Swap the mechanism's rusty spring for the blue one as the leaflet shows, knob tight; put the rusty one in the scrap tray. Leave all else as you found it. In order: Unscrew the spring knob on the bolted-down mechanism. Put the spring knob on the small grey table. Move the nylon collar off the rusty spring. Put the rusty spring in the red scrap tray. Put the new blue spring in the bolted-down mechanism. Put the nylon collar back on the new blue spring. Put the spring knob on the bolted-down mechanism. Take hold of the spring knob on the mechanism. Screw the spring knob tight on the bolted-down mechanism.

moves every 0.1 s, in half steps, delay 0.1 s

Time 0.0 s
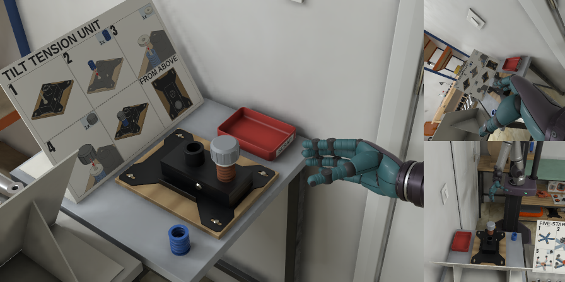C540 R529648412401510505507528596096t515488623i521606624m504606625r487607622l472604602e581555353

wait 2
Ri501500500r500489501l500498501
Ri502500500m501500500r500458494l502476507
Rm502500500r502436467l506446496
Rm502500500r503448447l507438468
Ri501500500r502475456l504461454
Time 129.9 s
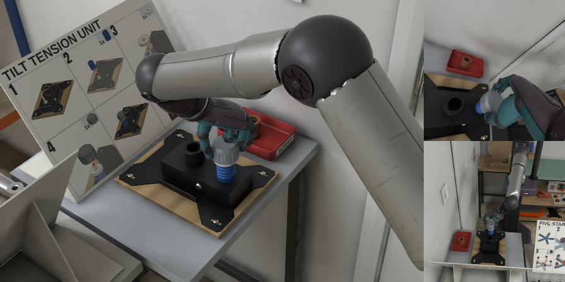C540 R495673453500600500590500544046t515515624i524577626m506577625r490543556l478542551e525582379

hold
R502494500
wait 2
R502494500500498500500t501513498i499494499m501494499
R502494500500492500500t500502500i500499500m500499500
R502494500500476500500t500498500i500502500m500502500
R502494502500456500500t500496500i500504500m500504500
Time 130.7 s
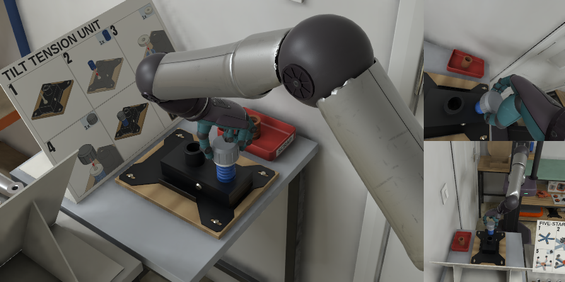C540 R495673453500600500588500548049t515514624i524578626m506578625r490543556l478542551e525581378

R502496500500422500500t500494500i500507500m500507500r500499501l500499501
R502500500500390500500r500499502l500500503e564440470
R502500498500370500500t500497500m500503500r500498506l500499504
R502500496500364500500t499500500i500501500r500499504l501498506
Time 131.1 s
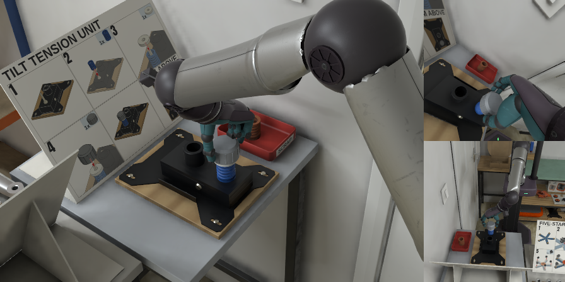C540 R495672454500600500556500583060t515509624i524584626m506584625r490542557l478542553e531574375

R502500496500368500500t500501500r500497504
R502500496500374500500r500498503l500499502
R502500498500386502500r500499503l500500502e613492546
R502500498500398502500r500500502
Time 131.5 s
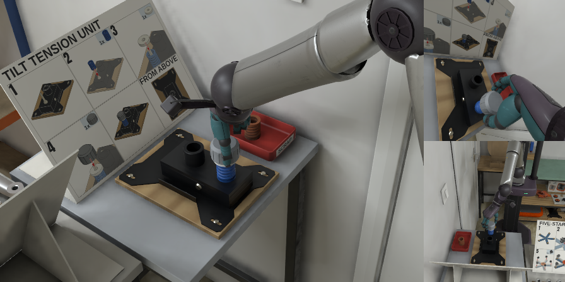C540 R495673453501600499481501598060t515509624i524585626m506584625r490539563l478539558e546566374

R502500500500408502500
R502498500500410502500r500501502
R500496500500406502500e669590615
R502494502500402504500
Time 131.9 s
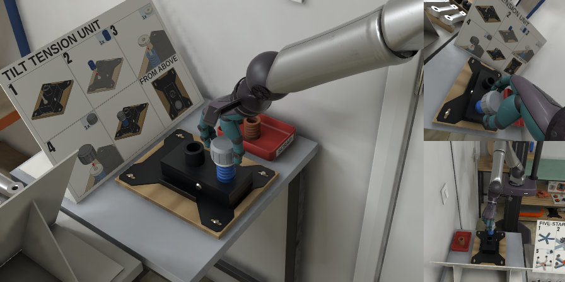C540 R495673453502600500431502572060t515509624i524585626m506584625r490540565l478540559e568570386

R502492502498394504500
R504492502498384504500l501499501
R504494500498372502500
R504498500498366502500
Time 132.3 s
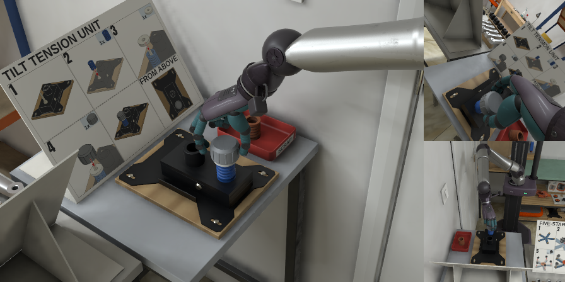C540 R495672453502600501401501516060t515509624i524585626m506584625r490540566l479539560e593593406

R502500498496362502500
R502500496496360502500e395602554
R502500494496388500500
R502500494496434500500
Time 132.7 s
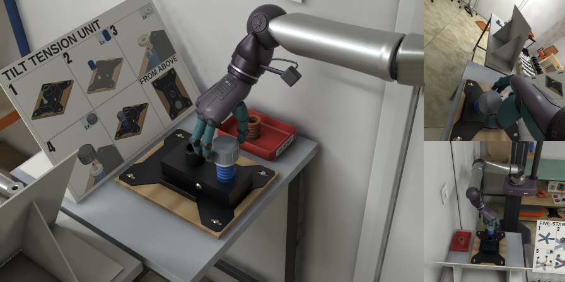C540 R495672454500600501421501439060t515509624i524585626m506584625r490540566l479539560e587616418

hold
hold
hold
hold
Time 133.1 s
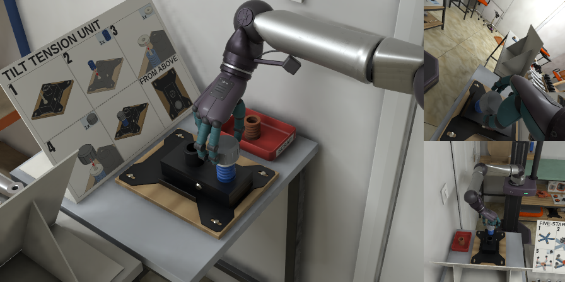C540 R495672453500600500434500425060t515509624i524585626m506584625r490540566l479539560e579620420

hold
R500500496
R500502496
hold
hold
